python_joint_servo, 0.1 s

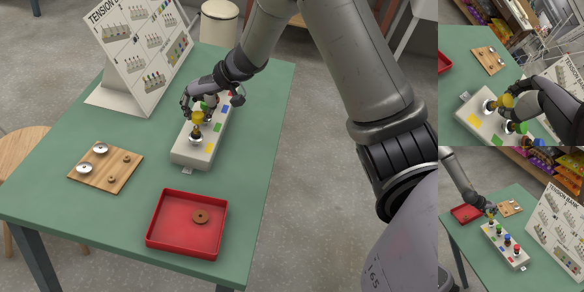R joints 147 23 -59 117 -79 38 53, 327 -488 133, 0 0 -100, 94 -34 0, 22, tips 13 22 104, 20 57 105, 5 56 105, -8 35 47. Torso joints 775. Base. Camera 399 200 724, -13 -70 -70, -99 9 10
arm.servo_j([2.572, 0.407, -1.029, 2.042, -1.386, 0.662, 0.922])
arm.gripper.move(0.022)
arm.move_thumb(0.013, 0.022, 0.104)
arm.move_index(0.020, 0.057, 0.105)
arm.move_middle(0.005, 0.056, 0.105)
arm.move_ring(-0.008, 0.035, 0.047)
torso.move(0.775)
base.move(0.000, 0.000, 0.000)

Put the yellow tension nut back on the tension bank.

arm.servo_j([2.559, 0.423, -1.015, 2.036, -1.355, 0.659, 0.894])
arm.gripper.move(0.007)
arm.move_thumb(0.014, 0.036, 0.100)
arm.move_index(0.019, 0.048, 0.103)
arm.move_middle(0.005, 0.050, 0.102)
arm.move_ring(-0.009, 0.035, 0.047)
